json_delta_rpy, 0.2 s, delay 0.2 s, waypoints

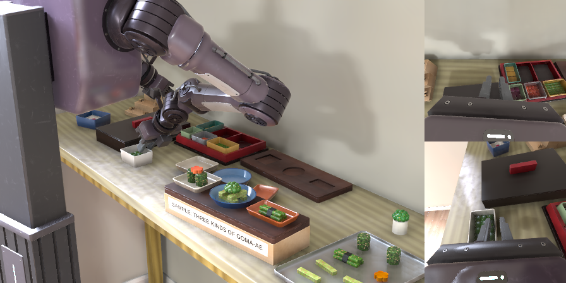R 368 149 39, 9 70 -71, 98 -19 -6, 20. L 559 196 117, 71 -25 -66, -34 -94 0, 17. Base. Camera -832 -1171 733, 70 62 -36, 66 -75 -3

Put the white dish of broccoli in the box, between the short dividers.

{"right": {"position": {"x": -0.4, "y": 0.7, "z": 0.0}, "rotation": {"roll": 0.0, "pitch": -0.1, "yaw": -0.1}, "grip": 0.00}, "left": {"position": {"x": -0.1, "y": 0.2, "z": 0.0}, "rotation": {"roll": 0.2, "pitch": 0.1, "yaw": 0.3}}, "base": {"forward": 0.2, "left": 0.6, "turn_left": 0.0}}
